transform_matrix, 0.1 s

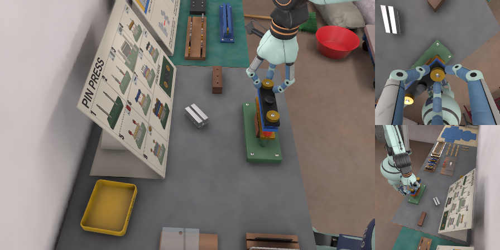R 393 -210 145, 1 0 -100, -82 -57 -1, 36, tips 0 -26 146, 22 13 146, -23 13 147. Base. Camera 356 408 689, 25 -58 -78, -92 -39 0
matrix: 0.571 -0.821 0.009 0.393 -0.821 -0.571 0.001 -0.210 0.004 -0.008 -1.000 0.145; gripper: 0.036; thumb: 0.000 -0.026 0.146; index: 0.022 0.013 0.146; middle: -0.023 0.013 0.147
base: 0.000 0.000 0.000

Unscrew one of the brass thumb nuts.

matrix: 0.136 -0.991 0.008 0.393 -0.991 -0.136 -0.003 -0.210 0.004 -0.008 -1.000 0.146; gripper: 0.037; middle: -0.023 0.013 0.146
